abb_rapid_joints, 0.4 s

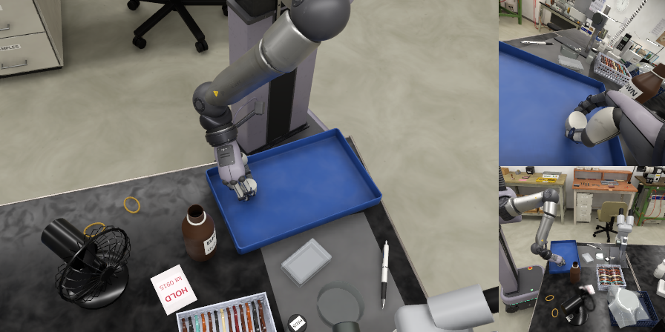R joints 113 14 -48 129 -47 73 62, 323 -376 22, 19 31 -93, 84 -54 0, 27, tips 12 18 105, 19 57 105, 6 59 105, -8 37 46. Torso joints 693. Camera 781 -684 880, -48 32 -82, 55 84 1
MoveAbsJ [113.0,14.2,-48.3,128.9,-47.3,73.5,62.2], vmax, fine, tool0;
g_MoveTo 27.3;
Set_thumb [12.4,18.1,104.7];
Set_index [19.5,56.8,105.0];
Set_middle [6.0,59.1,105.2];
Set_ring [-8.5,36.9,46.4];
Set_torso [692.5];

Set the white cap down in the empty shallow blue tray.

g_MoveTo 41.1;
Set_thumb [12.3,9.5,104.2];
Set_index [19.7,66.3,105.1];
Set_middle [5.9,68.2,105.3];
Set_ring [-8.4,36.4,48.4];
